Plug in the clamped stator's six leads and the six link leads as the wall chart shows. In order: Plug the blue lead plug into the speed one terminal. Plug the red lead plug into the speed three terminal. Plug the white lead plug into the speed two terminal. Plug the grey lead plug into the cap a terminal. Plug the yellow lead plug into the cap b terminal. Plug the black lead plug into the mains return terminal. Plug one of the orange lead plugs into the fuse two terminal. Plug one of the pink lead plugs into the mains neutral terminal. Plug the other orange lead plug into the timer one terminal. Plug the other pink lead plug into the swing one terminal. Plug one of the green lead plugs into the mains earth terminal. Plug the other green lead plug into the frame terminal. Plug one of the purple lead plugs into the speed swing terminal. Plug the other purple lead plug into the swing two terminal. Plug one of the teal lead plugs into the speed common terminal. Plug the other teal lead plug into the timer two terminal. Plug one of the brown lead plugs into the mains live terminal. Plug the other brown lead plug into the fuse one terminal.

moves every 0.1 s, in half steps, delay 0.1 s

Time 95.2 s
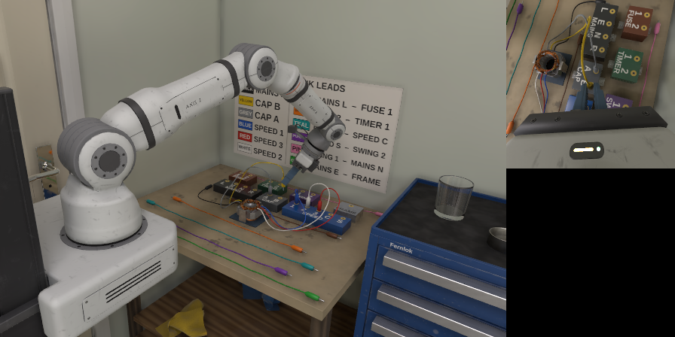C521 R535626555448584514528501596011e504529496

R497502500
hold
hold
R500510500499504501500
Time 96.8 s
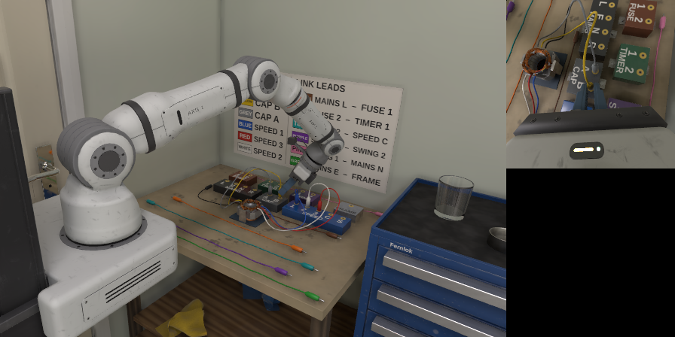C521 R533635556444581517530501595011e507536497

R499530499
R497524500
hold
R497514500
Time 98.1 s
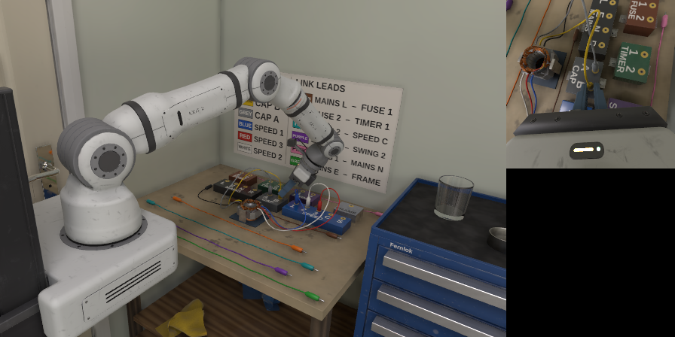C521 R533636556444581517530500595012e507537497

hold
hold
R507492499
R517478494
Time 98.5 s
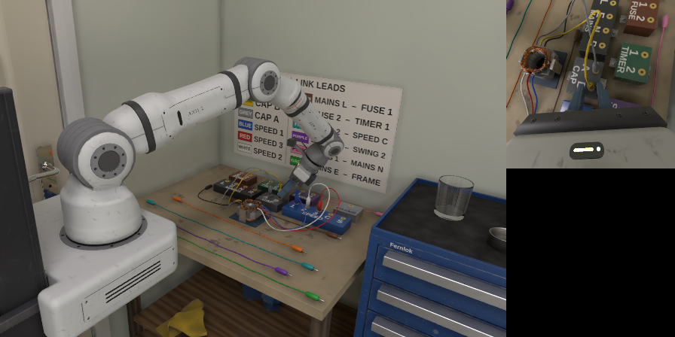C521 R533636556444581517530500596023e507537497

R531460492
R545442486
R542440486497502497500
R523448492493502493500
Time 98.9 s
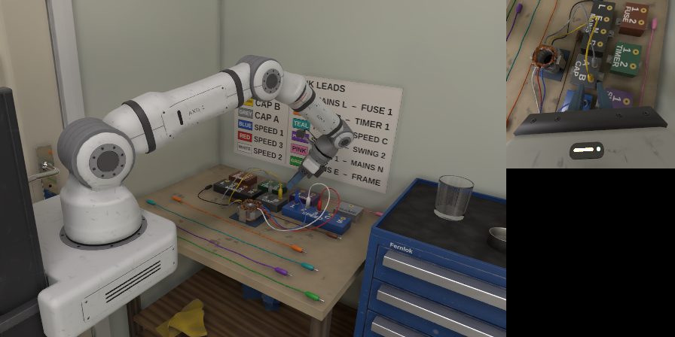C521 R539628554444581517530500596023e508535494

R497456497486502486500
R479462499480502477500
R466464500476500470500
R456472501476500467500
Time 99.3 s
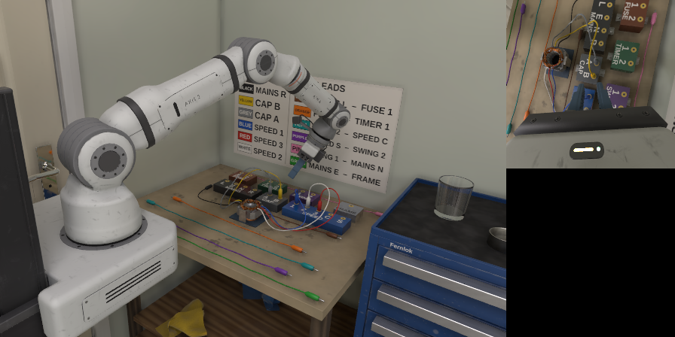C521 R539618553455589508532507594023e504525494

R453478504479498467500
R452484503479496467500
R452486503482496465500
R452490505485494465500
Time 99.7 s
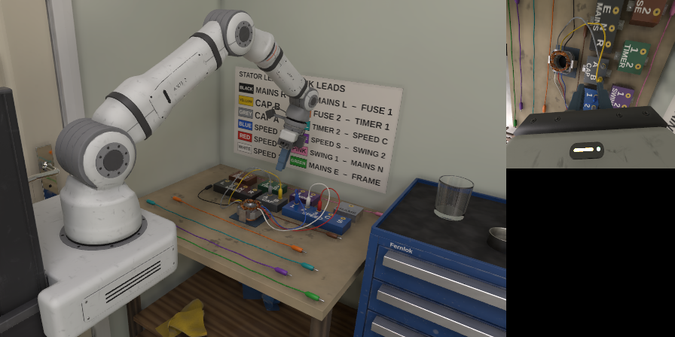C521 R529614553478597493533514593023e491511498

R450490507487490465500
R450494507490488465500
R449494508492486466500
R450496510494484466500
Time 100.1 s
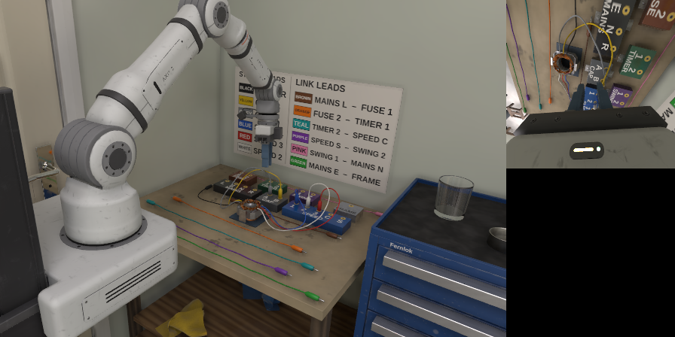C521 R520612555502599485531514594023e476501501

R452496511496480467500
R449498511497476469500
R448500513500474472500
R449502514502472473500
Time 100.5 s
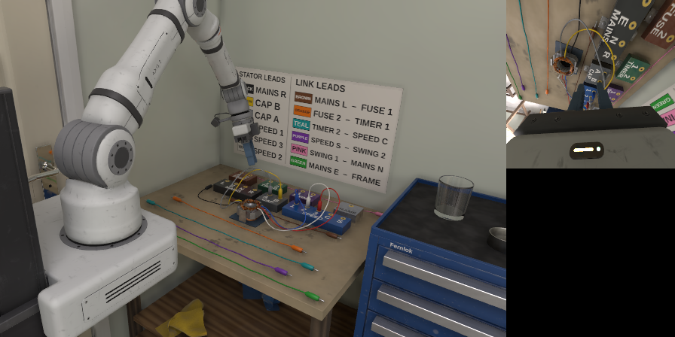C521 R507612557531594484519510598023e463496503

R449504514502470476500
R448504515501468479500
R446506517501466482500
R445508515501464484500
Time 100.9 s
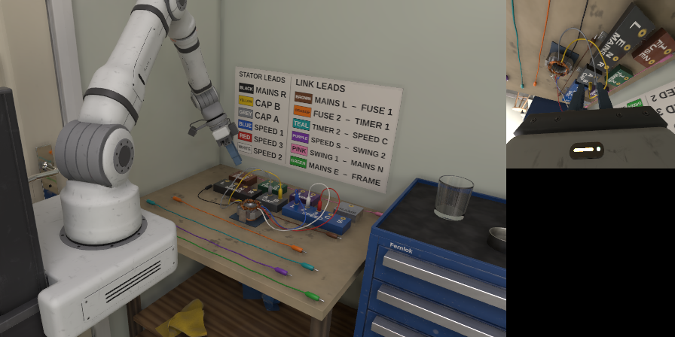C521 R496612561549587494498508600023e452493504

R446512517500464486500
R446512517500464486500
R446516517500464486500
R446518517501464487500
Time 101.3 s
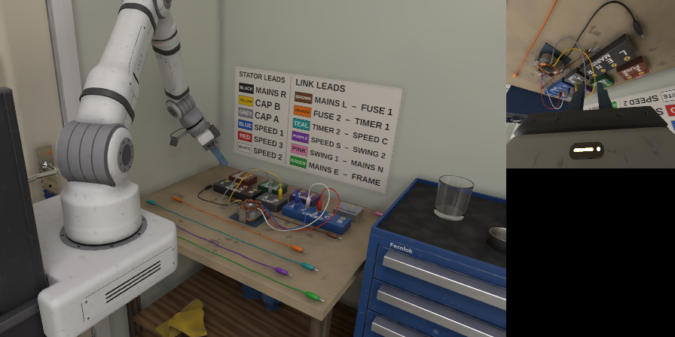C521 R485615564558581509472509596023e444492505

R449522517504464487500
R450524518506464486500
R452528520507464487500
R455532522510464487500
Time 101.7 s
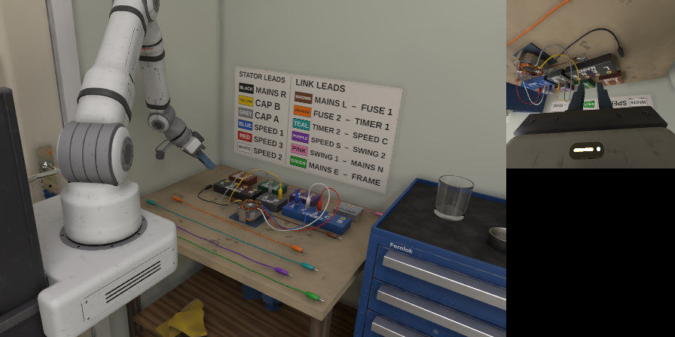C521 R474620568561574527449511586023e436494508

R460538520513464490500
R466542520516464493500
R474542520518464496500
R483538517520466497500
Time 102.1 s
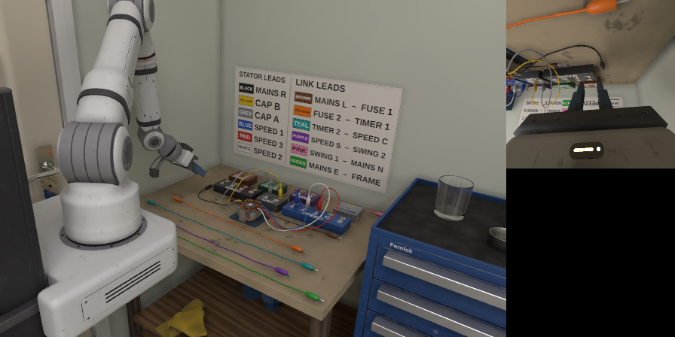C521 R466628572556566549429507570023e432501513

R490530513517470500500
R493518507513478501500
R496508504508486503500
hold
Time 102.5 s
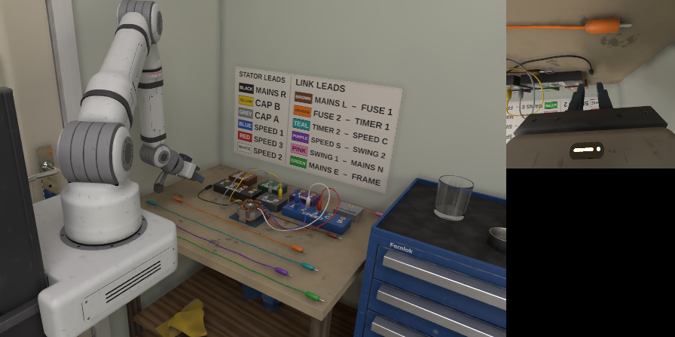C521 R464634575546560566417501556023e435508518

hold
hold
R510504516
R521512533501500499500
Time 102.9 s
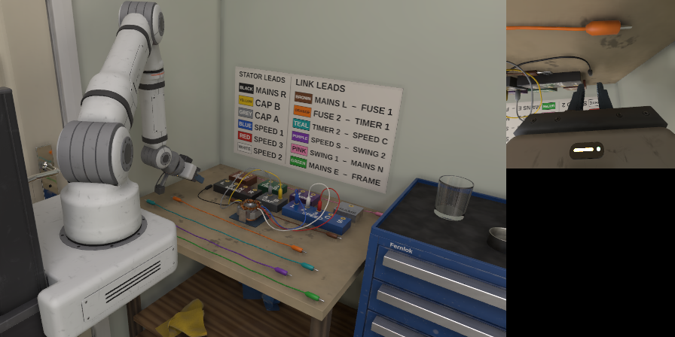C521 R464634575544559567417500555023e436508518

R530524544
R531532548
R524538538
R515538521
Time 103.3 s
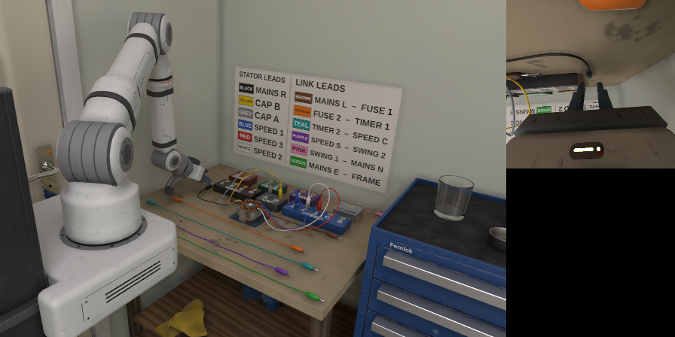C521 R470639585545559568417500555023e440514522

R507530510
R503518503
R500508500
hold
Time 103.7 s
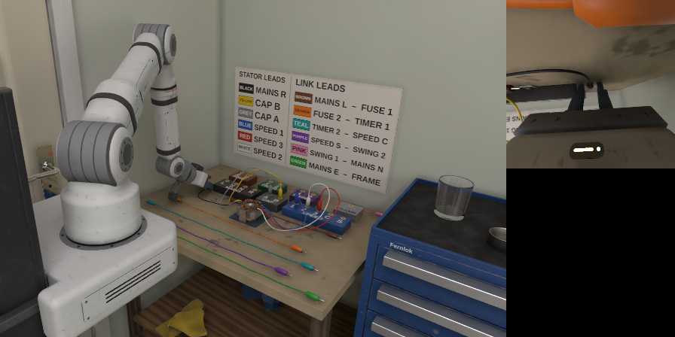C521 R471645587545559568417500555023e442521525

hold
R499500499500500500477
hold
hold
hold
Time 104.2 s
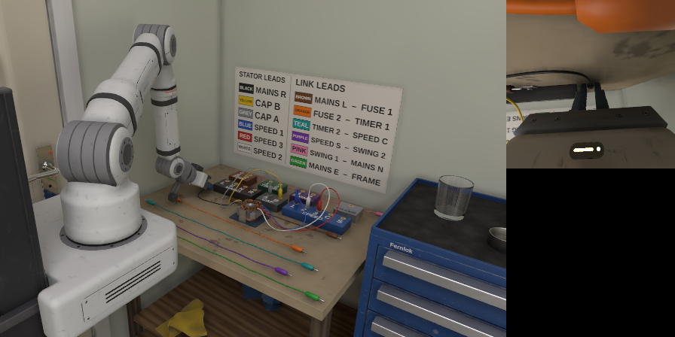C521 R471645587545558568417500555012e442521525

hold
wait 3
R500494500
R500486500
R501472499496504499500
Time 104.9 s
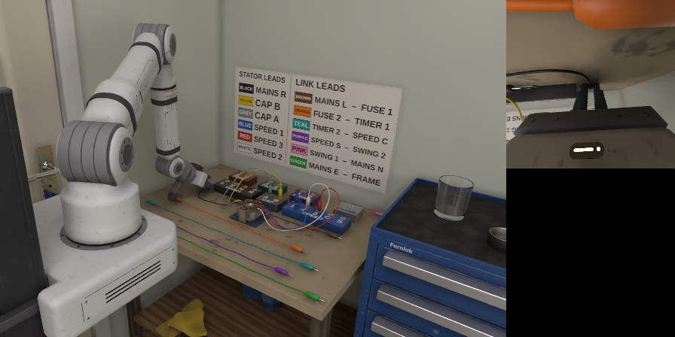C521 R471644587545558568417500555011e442521525

R506458497493512499500
R507448496487522499500
R511444492482528499500
R511440492480532503500
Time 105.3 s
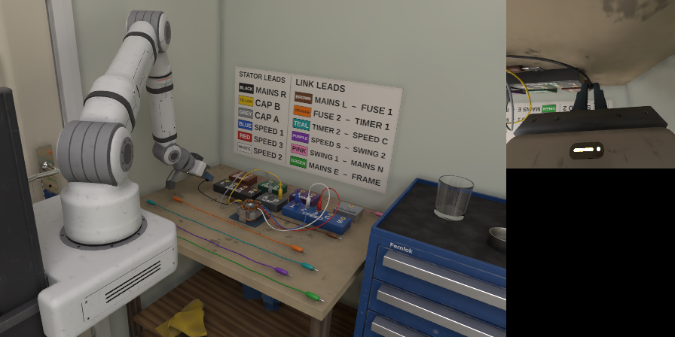C521 R472635586552562558423505564011e440513521

R513442490482534507500
R516442490484534510500
R517444489487534513500
R521444487490534513500
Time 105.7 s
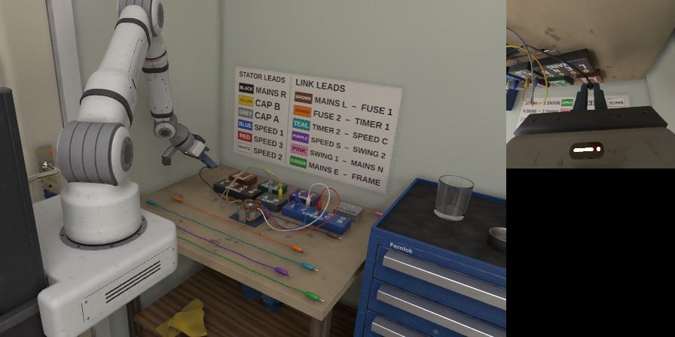C521 R475623584559572536440510579011e437503515

R523446486493536513500
R526448486494536514500
R527450487494536514500
R531452486494534514500
